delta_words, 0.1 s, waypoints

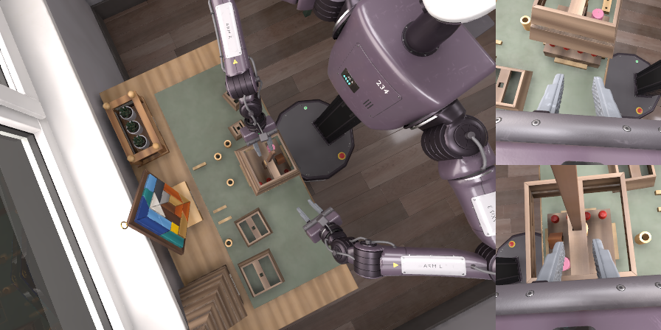R 57 973 169, 25 82 -52, -90 0 -44, 36. L 195 958 -34, -39 74 55, 82 0 58, 36. Base. Camera 1191, 0 99 12, 100 0 0

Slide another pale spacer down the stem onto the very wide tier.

R left 30 up 20 away 50 cw 1 L up 1 away 1 tipaway 0 B500501500
